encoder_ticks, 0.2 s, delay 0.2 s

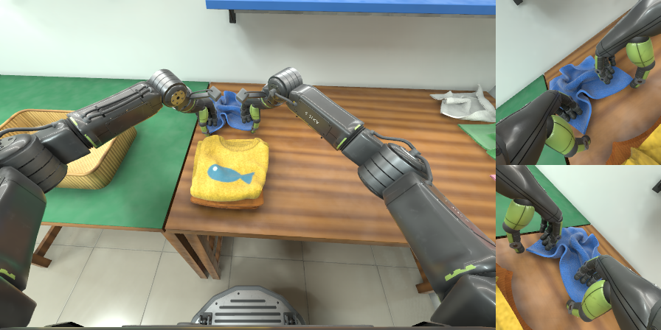R joints 67 12 -59 63 -127 62 -160, 641 -5 19, -5 13 -99, 91 43 1, 40, tips 15 20 124, 21 74 126, 4 75 125, -12 76 122, -28 77 109. L joints 74 32 -77 78 62 -60 40, 623 122 20, -7 -13 -99, -98 19 5, 40, tips 15 -19 124, 21 -75 126, 4 -74 125, -13 -75 122, -28 -77 110. Torso joints 305. Base. Head 0 52. Camera 99 1 487, 62 0 -78, 0 -100 0
2805,2186,1376,2768,605,2757,226,40,15,20,124,21,74,126,4,75,125,-12,76,122,-28,77,109,2894,2412,1177,2932,2748,1371,2499,40,15,-19,124,21,-75,126,4,-74,125,-13,-75,122,-28,-77,110,305,0,0,2048,2047,2634

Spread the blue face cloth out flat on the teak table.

2798,2182,1372,2754,604,2743,219,40,15,20,125,21,75,126,4,75,126,-12,75,122,-28,76,109,2886,2406,1176,2919,2746,1381,2493,40,15,-18,124,21,-75,126,5,-75,125,-13,-74,122,-28,-77,110,305,0,0,2048,2049,2634
